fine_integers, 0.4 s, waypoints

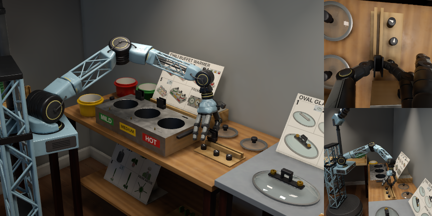R 835 -229 86, 4 -27 -96, -95 -30 4, 17, tips 0 -21 175, 30 108 170, 0 19 177, -30 101 174. Base. Camera -287 -1910 1066, 41 82 -39, 90 -44 0
83483,-22856,8578,23664,-17258,2928,1668,0,-2100,17492,3034,10838,17006,0,1898,17734,-3034,10055,17404,0,0,0

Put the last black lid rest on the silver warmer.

82792,-20863,15458,23592,-17373,2987,208,0,944,16023,3034,10738,17006,0,-2518,15135,-3034,9755,17504,63,1,4
